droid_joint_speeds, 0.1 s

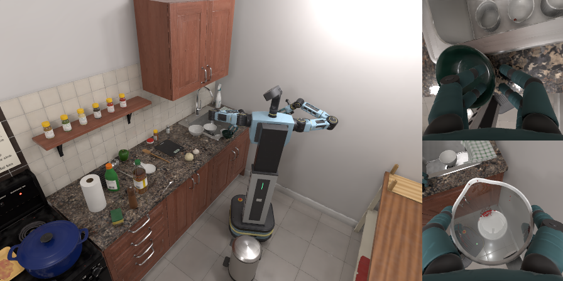R joints 88 80 -69 138 -89 64 -69, 429 -168 1167, 50 43 -75, 64 -77 -1, 112, tips 19 -67 128, 19 67 129, -19 60 133, -19 -62 132. L joints 68 65 -86 128 -116 101 21, 362 293 947, -1 35 -94, 74 -63 -24, 21, tips 19 18 131, 19 -18 131, -19 -19 131, -19 19 131. Torso joints 762. Base. Camera -1693 381 2231, 82 4 -57, 9 -99 6

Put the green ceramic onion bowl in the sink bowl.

[0.00, 0.00, 0.00, 0.00, 0.00, 0.00, 0.00, 0.09, 0.000, 0.000, 0.000, 0.000, 0.000, 0.000, 0.000, 0.000, 0.000, 0.000, 0.000, 0.000, 0.00, 0.00, 0.00, 0.00, 0.00, 0.00, 0.00, 0.87, 0.000, -0.052, -0.001, 0.000, 0.044, -0.001, 0.000, 0.040, 0.001, 0.000, -0.052, 0.001, 0.000, 0.000, 0.000, 0.00]
